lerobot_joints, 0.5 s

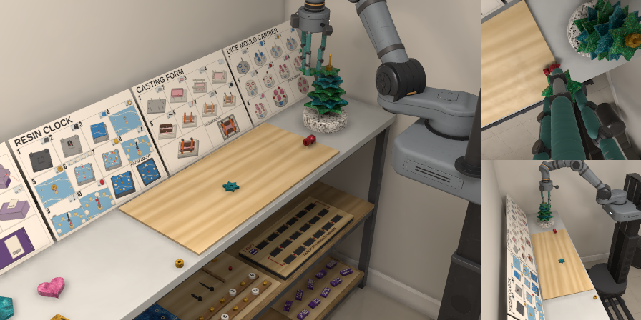R joints -17 42 39 69 -25 85 -66, 610 -141 265, 0 0 -100, 29 -96 0, 41. Torso joints 902. Base. Camera -416 1493 1075, 54 -66 -52, -78 -63 1
{"j1.pos": -16.9, "j2.pos": 41.8, "j3.pos": 39.0, "j4.pos": 69.2, "j5.pos": -24.8, "j6.pos": 85.1, "j7.pos": -66.2, "grip.pos": 32, "t1.pos": 901.7, "forward.pos": 0.0, "left.pos": 0.0, "turn_left.pos": 0.0}

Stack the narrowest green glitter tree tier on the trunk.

{"j1.pos": -1.4, "j2.pos": 26.6, "j3.pos": 41.8, "j4.pos": 50.8, "j5.pos": -33.4, "j6.pos": 106.0, "j7.pos": -73.5, "grip.pos": 28, "t1.pos": 901.7, "forward.pos": 0.0, "left.pos": 0.2, "turn_left.pos": 0.0}
